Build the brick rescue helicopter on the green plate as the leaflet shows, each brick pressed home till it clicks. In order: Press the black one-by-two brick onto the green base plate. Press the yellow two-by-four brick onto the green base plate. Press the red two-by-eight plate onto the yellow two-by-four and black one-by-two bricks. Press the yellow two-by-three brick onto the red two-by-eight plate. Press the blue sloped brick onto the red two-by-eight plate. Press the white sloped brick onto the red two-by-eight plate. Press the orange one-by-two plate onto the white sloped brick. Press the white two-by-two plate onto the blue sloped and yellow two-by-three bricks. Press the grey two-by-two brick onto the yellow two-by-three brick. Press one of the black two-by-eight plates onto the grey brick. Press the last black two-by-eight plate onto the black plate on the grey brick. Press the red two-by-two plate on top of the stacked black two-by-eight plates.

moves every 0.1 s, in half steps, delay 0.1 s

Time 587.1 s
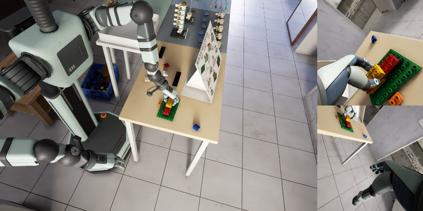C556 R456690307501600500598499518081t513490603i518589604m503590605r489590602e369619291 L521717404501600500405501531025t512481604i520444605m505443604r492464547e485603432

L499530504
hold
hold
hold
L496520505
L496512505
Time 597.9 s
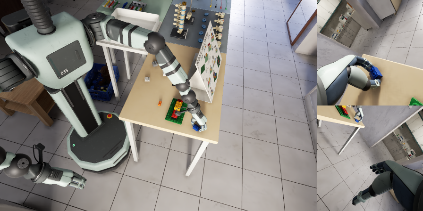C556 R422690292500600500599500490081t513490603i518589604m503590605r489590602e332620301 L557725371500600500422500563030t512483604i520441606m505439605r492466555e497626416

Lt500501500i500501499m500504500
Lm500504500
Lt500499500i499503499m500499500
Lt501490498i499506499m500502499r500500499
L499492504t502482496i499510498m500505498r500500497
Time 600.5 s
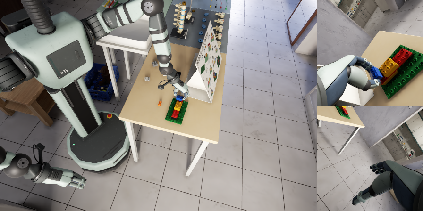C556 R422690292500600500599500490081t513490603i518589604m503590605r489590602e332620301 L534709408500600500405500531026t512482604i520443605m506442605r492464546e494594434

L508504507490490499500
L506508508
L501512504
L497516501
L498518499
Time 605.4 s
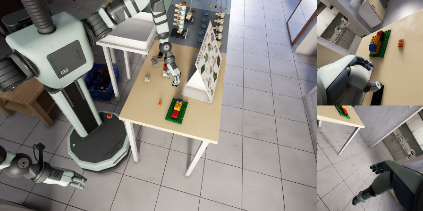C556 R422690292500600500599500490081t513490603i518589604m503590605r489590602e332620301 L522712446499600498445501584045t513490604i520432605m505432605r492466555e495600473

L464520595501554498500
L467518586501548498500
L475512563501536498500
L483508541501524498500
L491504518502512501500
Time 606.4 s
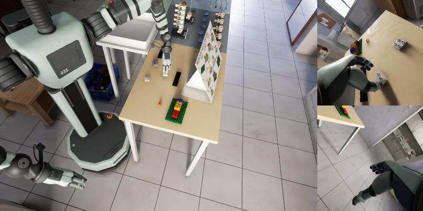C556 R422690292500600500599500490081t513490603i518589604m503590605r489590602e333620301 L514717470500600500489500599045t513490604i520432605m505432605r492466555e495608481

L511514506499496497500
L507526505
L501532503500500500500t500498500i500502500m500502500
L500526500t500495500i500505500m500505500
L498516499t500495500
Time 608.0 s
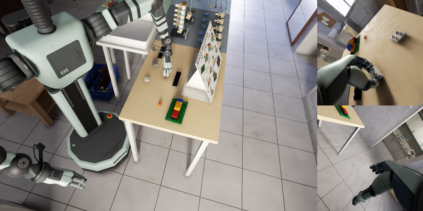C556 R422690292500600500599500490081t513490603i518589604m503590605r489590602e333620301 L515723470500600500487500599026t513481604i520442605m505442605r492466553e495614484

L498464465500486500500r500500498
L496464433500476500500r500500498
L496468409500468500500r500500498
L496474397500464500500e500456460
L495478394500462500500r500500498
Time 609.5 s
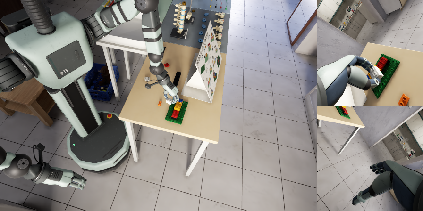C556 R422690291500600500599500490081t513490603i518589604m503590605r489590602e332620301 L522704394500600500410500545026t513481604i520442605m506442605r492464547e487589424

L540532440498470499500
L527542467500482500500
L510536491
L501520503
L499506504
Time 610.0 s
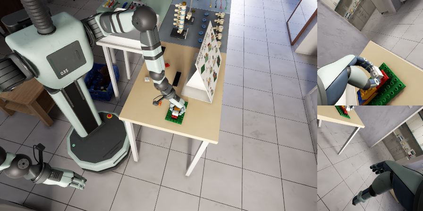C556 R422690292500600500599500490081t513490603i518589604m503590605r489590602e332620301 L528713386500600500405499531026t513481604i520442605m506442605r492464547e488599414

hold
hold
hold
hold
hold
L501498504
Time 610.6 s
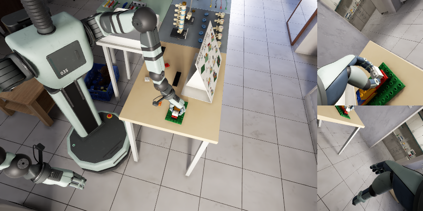C556 R422690292500600500599500490081t513490603i518589604m503590605r489590602e332620301 L528713386500600500405500531026t513481604i520442605m506442605r492464547e488599413

hold
L501500504
hold
hold
L497504503500498500500
L496508505502496501500
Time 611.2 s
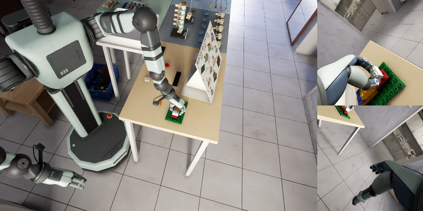C556 R422690292500600500599500490081t513490603i518589604m503590605r489590602e332620301 L528713386500600500405500531026t513481604i520442605m506442605r492464547e488599413

L497510503
L499510502
L499506502
hold
hold
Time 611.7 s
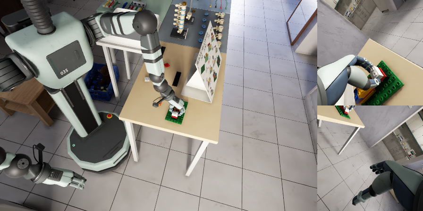C556 R422690292500600500599500490081t513490603i518589604m503590605r489590602e332620301 L528716386499600501405499530026t513481604i520442605m506442605r492464547e488601412

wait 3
L499498502499500502500
L499500502t503480494i499509498
L499502502
L499504502
L499504502
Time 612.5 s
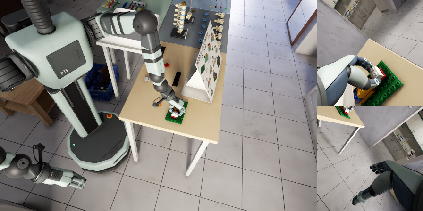C556 R422690292500600500599500490081t513490603i518589604m503590605r489590602e332620301 L528716386498600501405498530026t514481604i520442605m506442605r492464547e489601412

hold
hold
hold
L499506502t503471490i498515496m499514495
L499508502t504465485i497518494m498518493
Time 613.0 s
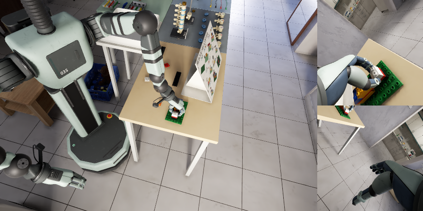C556 R422690292500600500599500490081t513490603i518589604m503590605r489590602e332620301 L528716386499600501405498530026t514481604i521442605m506442605r492464547e489602412

L499510502t504464484i497519494m498519492
L499514504
L499516504t505463483
L501516504
L499518504
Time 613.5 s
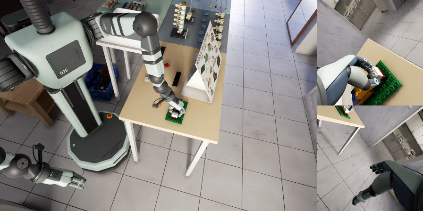C556 R421690292501600500599499490081t513490603i518589604m503590605r489590602e333619301 L528717386499600501405499530025t512481604i519443605m503443605r492464547e489603412

L498520506
Lt504464484i498519494
L501520504
hold
L498520506
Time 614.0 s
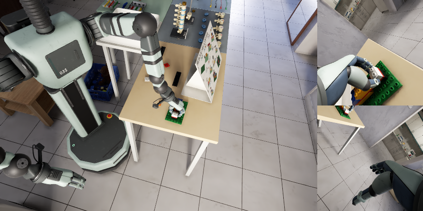C556 R421690292501600500599499490081t513490603i518589604m503590605r489590602e333619301 L528717386499600500405499530025t512482604i519444605m503444604r492464547e489603412

L498518506t503471490i499514496m501513495
L498510506t501490498i500505499m501505499
L497502508t500501500i500499500m499500500
Lm499500500
L496502505m499499500
Lt500500499i500499500
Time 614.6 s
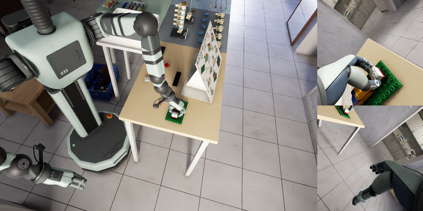C556 R422690291500600500599500490081t513490603i518589604m503590605r489590602e332620301 L528718386499600501405498530029t512484604i520442605m503442605r492464547e489602412

Lt500502500i500497500m500497500
L499488504t500506500i500493500m501493500r500501502
L499474504t500505500i500493500m501491500r500501504
L492458512t500502500i500496500m502494500r500501504
L484450520499500497500t501499500m502499500r500501505
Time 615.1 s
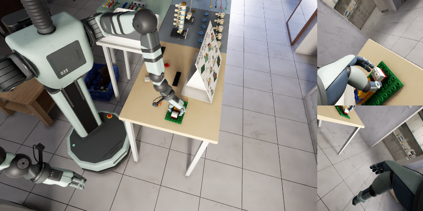C556 R422690292500600500599500490081t513490603i518589604m503590605r489590602e332620301 L527712387498600501405498530042t512489604i520435605m504434605r492465550e487598414

L481464523r500501505
L481484523498500499500
L488496515t500499500
hold
hold
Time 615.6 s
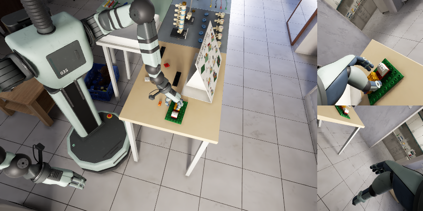C556 R422690292500600500599500490081t513490603i518589604m503590605r489590602e332620301 L523707391500600500405500530039t513487604i520435605m505435605r492466555e486592416

L499498502
hold
Lt500502501i500496501m500503499
Lt500509501i498488501m499517490
Lt500518501i496481500m499524476
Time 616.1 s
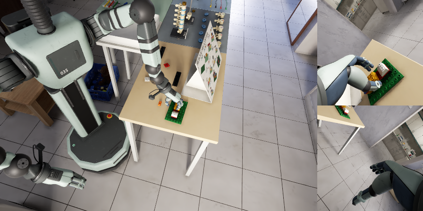C556 R422690292500600500599500490081t513490603i518589604m503590605r489590602e332620301 L523707391500600500405500530041t512489605i519431606m505440603r492466555e486592417

Lt500520499i495480498m500524464
Lt500516498i494487498m501514470
Li496494498
Li498498499m500502494
Lm500500496
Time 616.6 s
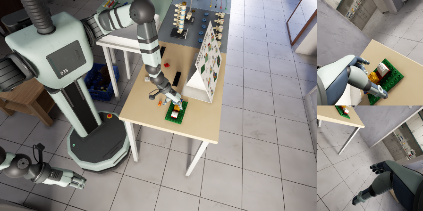C556 R422690292500600500599500490081t513490603i518589604m503590605r489590602e332620301 L523707391500600500405500530060t513510603i513411604m505464566r492466555e486592417

hold
Lm500499497
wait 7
L488506517t500492501i500508501e506504506
L472514532501498503500t500490499i500512497e509506510
L454524552502496507500t500487493i500514492
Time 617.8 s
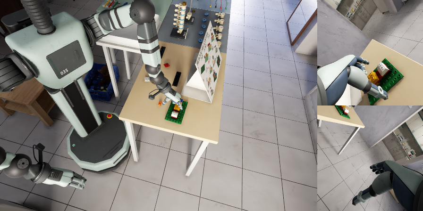C556 R422690292500600500599500490081t513490603i518589604m503590605r489590602e332620301 L521708393499600500405499530055t513507604i513415605m505463562r492466555e487593418

L443530565501496509500t500488488i500511488
L441534566502496507500t500489488i500509490
L445538559502496507500t501490492i501509494
L463534540502498505500t501490496i501510498
L483526519501498503500t500495500i500501499
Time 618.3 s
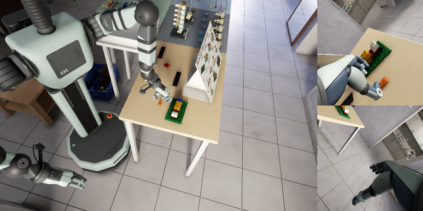C556 R422690292500600500599500490081t513490603i518589604m503590605r489590602e332620301 L507717408493600502404492526028t513489591i513434592m505463562r492466555e491598420

L493516508t500490498i501509497m500500498r500500499
Lt500499500i500502500m500500501r500500501
Lt500499499m500500501
Lt501501500m500500501r500500501
Lt500497499i501506498m500500499r500500499
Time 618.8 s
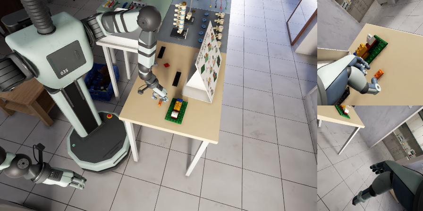C556 R422690292500600500599500490081t513490603i518589604m503590605r489590602e332620301 L505720410492600502404492525019t513483590i514440591m505463563r492466556e492600419

Lt501489497i502513495m500500497r500500497
L499500502t500499500i500501500m500501500r499500500
L501510503t500502501i499495502m500500501r500500501
L505522504499500502500
L506532502
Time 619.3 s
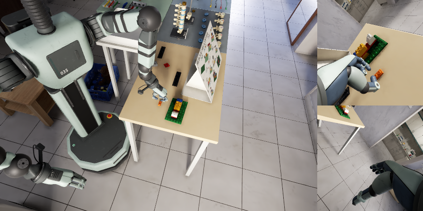C556 R422690292500600500599500490081t513490603i518589604m503590605r489590602e332620301 L506722410492600502404491525014t514480590i514442591m505464562r491466555e493603419

L506536502
L502532501
L499522502
L499510502
hold
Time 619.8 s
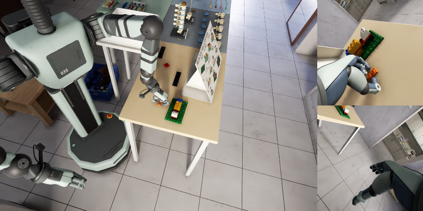C556 R422690292500600500599500490081t513490603i518589604m503590605r489590602e332620301 L507729410491600502404491525017t514481590i514440591m505463562r492466556e495609418

hold
Li500499501
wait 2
L497498501i500498501
L497496501t500498500i500500501
L497496501t500495500i500504501
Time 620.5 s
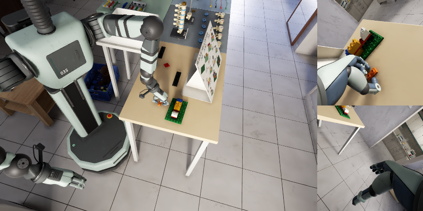C556 R422690292500600500599500490081t513490603i518589604m503590605r489590602e332620301 L507729409491600502404491525017t514481590i514440592m505463562r492466556e495609418

Lt501495500
Li501505500
Li501506500
Lt500499500i501506500
Lt500499500i500505500
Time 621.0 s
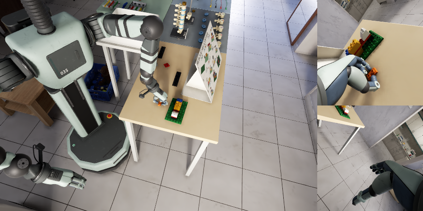C556 R422690292500600500599500490081t513490603i518589604m503590605r489590602e332620301 L506729409491600502404491525008t515476591i515447592m505463562r492466556e495609417

Lt500498500i501506500
Lt500497500i501506500
Lt500496500i501506500
Lt500499499i500502498
Lt500496497i500504496m500500498r500500498
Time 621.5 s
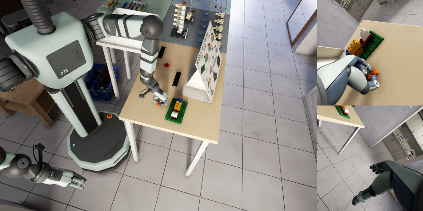C556 R422690292500600500599500490081t513490603i518589604m503590605r489590602e332620301 L506728409491600502404491525005t514475591i516452593m505463562r492466556e494609417

Lt501493496i501507494m500500497
Li501507496r500500497
Lt501492497i502508496m500500497
Lm500500497r500500498
Lr500500498
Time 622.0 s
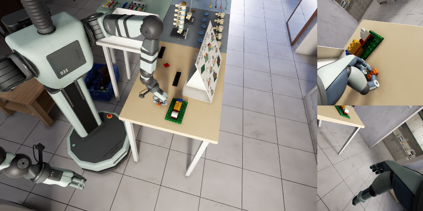C556 R422690292500600500599500490081t513490603i518589604m503590605r489590602e332620301 L506728409491600502404491525005t515475591i516451592m505463558r492466552e494609417

hold
Lm500500497r500500498
hold
Lr500500498
Lm500500498r500500498
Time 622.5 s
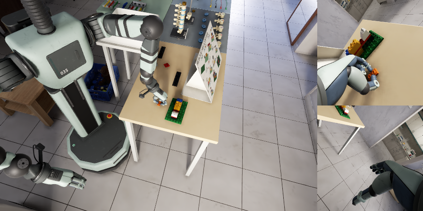C556 R422690292500600500599500490081t513490603i518589604m503590605r489590602e332620301 L506728409491600502404491525005t515475591i517452592m505463554r492466549e494609417

L499502502
hold
Lt501492496i500508496m500499499r500499499
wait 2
L499488502
L500474500502504501500r500499499
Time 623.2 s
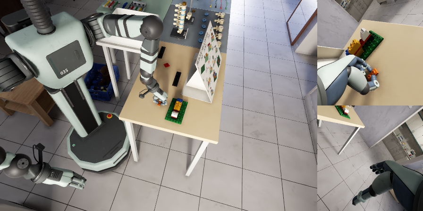C556 R422690292500600500599500490081t513490603i518589604m503590605r489590602e332620301 L506728409491600502404491525005t515475591i515451592m505462553r492465548e494608418

L507464492500520500500
L515460482499538502500
L519464477499548502500
L522468474500552500500
L525472473500556500500
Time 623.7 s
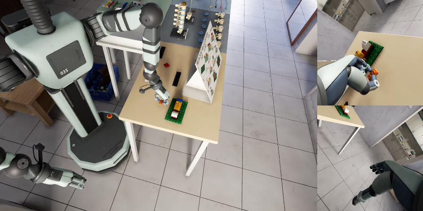C556 R422690292500600500599500490081t513490603i518589604m503590605r489590602e332620301 L510719405492600505415490552005t515475591i515451592m505462553r492464547e494598426

L523472470500556500500
L523472470500556500500
L523474472500556500500
L523474472500556500500
L522474474500556500500
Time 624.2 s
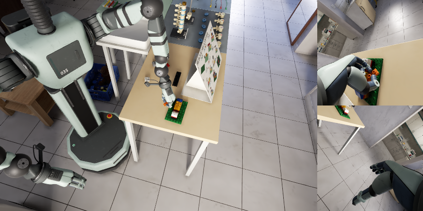C556 R422690292500600500599500490081t513490603i518589604m503590605r489590602e332620301 L517712396496600509453490588005t515475591i515451592m505462553r492464547e494595431

L522474474500554500500
L523476472500554500500
L521480471499556502500
L521486471499554502500
L519504475500550500500
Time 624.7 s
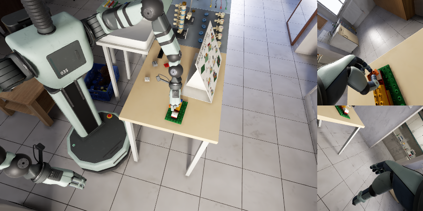C556 R422690292500600500599500490081t513490603i518589604m503590605r489590602e332620301 L523706388500600510504490599005t515475591i515451592m505462553r492464547e495598429

L518522479500544500500
L511532487500528500500
L504532495498512499500
L500520500
hold
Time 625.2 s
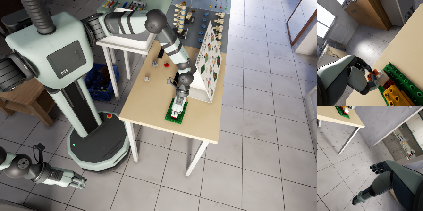C556 R422690292500600500599500490081t513490603i518589604m503590605r489590602e332620301 L527712384503600509531491595005t515475591i515451592m505462553r492464547e498609426

hold
hold
hold
L500498500500502517500
L500498500501504534500
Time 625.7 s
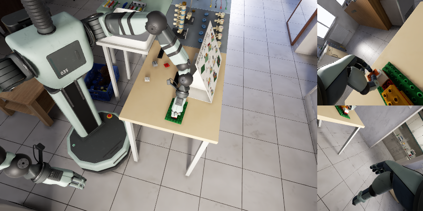C556 R422690292500600500599500490081t513490603i518589604m503590605r489590602e332620301 L526712384499600509532492595005t515475591i515451592m505462553r492464547e499611427

L499500502501506539500
L501500503500506536500
L501502503499502521500t499492496
L499504504500500506500
L496502501
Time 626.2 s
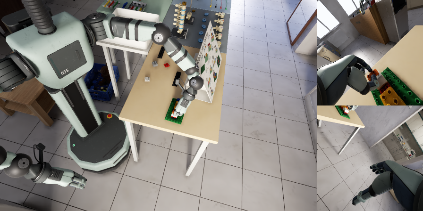C556 R422690292500600500600500490081t513490603i518589604m503590605r489590602e332620301 L527713384475596509536500593005t515475591i515451592m505462553r492464547e503626433

L496504501
hold
hold
hold
hold
hold
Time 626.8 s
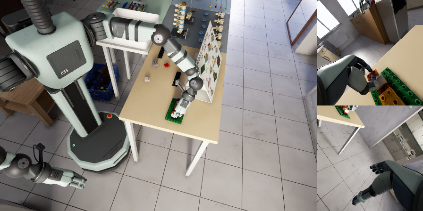C556 R422690292500600500599500490081t513490603i518589604m503590605r489590602e332620301 L526714384475596509536500593005t514475591i515451592m505462553r492464547e503627433

hold
hold
L497498503
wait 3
L499500504500490500500
L498500506501480503500
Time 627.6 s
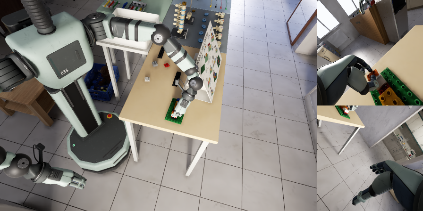C556 R422690292500600500599500490081t513490603i518589604m503590605r489590602e332620301 L526714384474596509533500594005t514475591i515451592m505462553r492464547e503626433

hold
L497500503500496500500
hold
L499502502
L499502502
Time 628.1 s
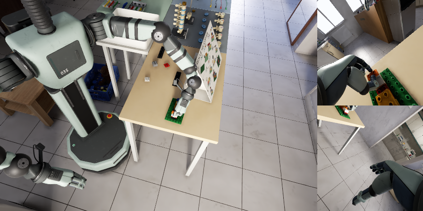C556 R422690292500600500599500490081t513490603i518589604m503590605r489590602e332620301 L526714384473596508527500596005t514475591i515451592m505462553r492464547e503625434

L497504501
hold
hold
hold
L497504503t502488494i503512493
L497506503t502484491i503515490
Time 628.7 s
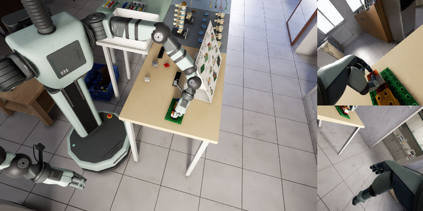C556 R422690292500600500599500490081t513490603i518589604m503590605r489590602e332620301 L526715384473596508527500596005t514475591i515451592m505462553r492464547e503626434

L497508503
L497512503
L499512502
L499512504
L497512503
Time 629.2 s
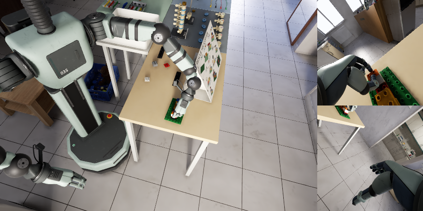C556 R422690292500600500599500490081t513490603i518589604m503590605r489590602e332620301 L526716384473596507527500596005t515475590i516451592m505462553r492464547e503627434

hold
hold
L497506503t501492496i501508496
L497500503t499500500i500501500
L497498503t500501500i500499500
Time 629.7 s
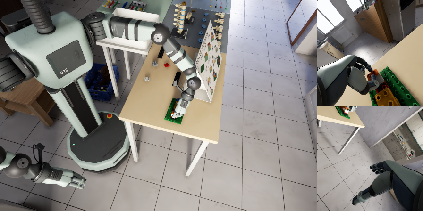C556 R422690292500600500599500490081t513490603i518589604m503590605r489590602e332620301 L526716384473596507527500596005t515475591i517451592m505462553r492464547e503627434

hold
Lt500502500i500498500
Lt500502500i500498500
L499486502t500505500i499493500m500501503r500501503
L494474500500498500500t500501500i499496500m500501506r500502505
